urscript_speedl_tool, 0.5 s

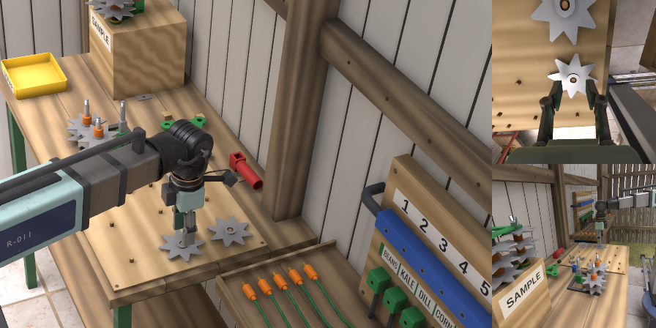R -18 1158 1238, 1 100 0, 41 0 -91, 40. Base. Camera 1184, 6 62 79, 100 -10 0

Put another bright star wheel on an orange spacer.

speedl(in_tool([-0.002, 0.000, 0.037, 0.00, 0.00, 0.00]), a=5)
rq_move(150)
set_base([0.000, 0.000, 0.000])
